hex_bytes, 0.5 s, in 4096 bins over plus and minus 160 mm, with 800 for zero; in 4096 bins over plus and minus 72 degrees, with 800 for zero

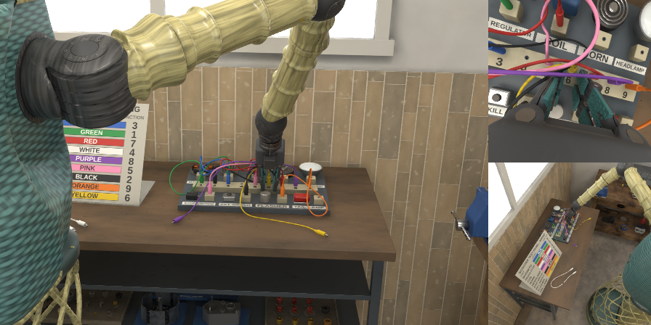R 85 714 1767, 2 92 40, 100 0 -5, 22. Base. Camera 775, 1 35 94, 100 -2 0

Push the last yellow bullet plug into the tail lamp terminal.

63483C3B97446E5690B72802800801
